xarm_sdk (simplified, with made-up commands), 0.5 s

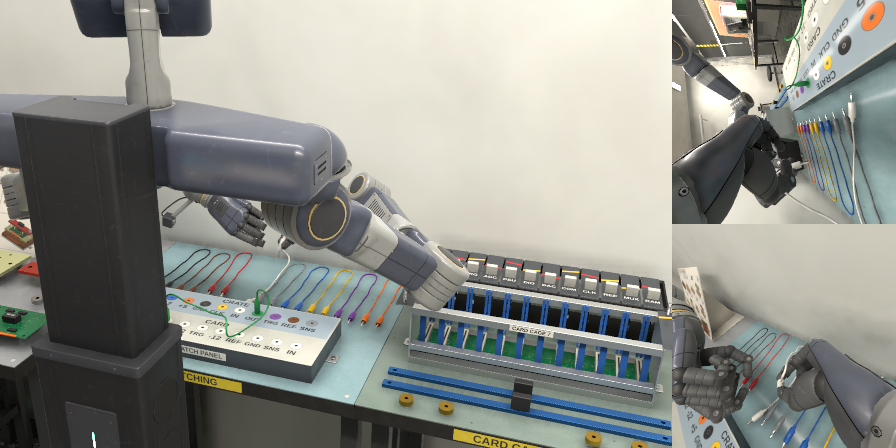R 517 5 128, -42 64 -64, 89 43 -16, 0, tips 9 37 123, 17 55 126, 7 45 63, -10 43 56, -22 42 51. L 487 40 137, 49 -62 -61, 79 62 0, 5, tips 18 -32 107, 18 -62 108, 6 -43 73, -10 -40 66, -21 -39 60. Base. Camera -829 -551 787, 88 28 -39, 31 -95 1
right.set_servo_cartesian([517.4, 4.6, 128.1, -165.9, -48.7, 104.9])
right.set_gripper_position(0)
right.move_thumb(8.8, 37.3, 123.3)
right.move_index(17.2, 54.8, 125.9)
right.move_middle(6.5, 45.1, 62.7)
right.move_ring(-10.2, 43.0, 55.8)
right.move_little(-21.9, 41.7, 51.0)
left.set_servo_cartesian([487.0, 40.3, 137.2, 179.8, 52.2, 128.1])
left.set_gripper_position(49)
left.move_thumb(18.0, -32.2, 106.7)
left.move_index(17.8, -62.3, 107.9)
left.move_middle(6.0, -43.0, 73.3)
left.move_ring(-10.2, -40.5, 66.1)
left.move_little(-21.3, -39.2, 59.6)
base.move(0.0, 0.0, 0.0)

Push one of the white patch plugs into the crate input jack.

right.set_servo_cartesian([517.8, 4.3, 127.9, -165.9, -48.7, 104.9])
right.move_thumb(18.0, 65.3, 110.8)
right.move_index(21.8, 25.1, 109.9)
right.move_middle(6.5, 45.1, 63.4)
right.move_ring(-10.7, 42.6, 56.2)
right.move_little(-21.4, 41.2, 51.1)
left.set_servo_cartesian([484.1, 44.9, 145.3, 180.0, 52.2, 128.1])
left.set_gripper_position(47)
left.move_index(18.3, -62.4, 108.0)
left.move_middle(5.9, -43.3, 73.7)
left.move_ring(-10.3, -40.5, 66.6)
left.move_little(-21.0, -39.2, 59.6)
